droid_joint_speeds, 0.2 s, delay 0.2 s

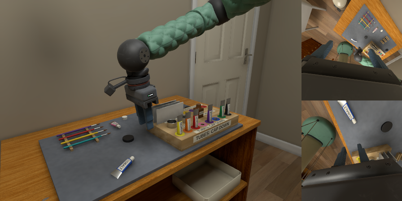R joints 75 46 -103 119 70 -83 16, 597 -180 152, -7 -12 -99, 87 -50 0, 35. L joints 106 20 -90 82 -76 97 -117, 841 -36 624, 0 0 -100, 0 -100 0, 110. Torso joints 873. Camera 327 302 403, 44 -84 -31, -89 -45 -3

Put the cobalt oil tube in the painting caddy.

[-0.01, -0.53, -0.27, -0.48, -0.15, -0.34, -0.53, 0.68, 0.00, -0.01, 0.00, 0.00, 0.00, 0.00, 0.01, 0.00, 0.001]
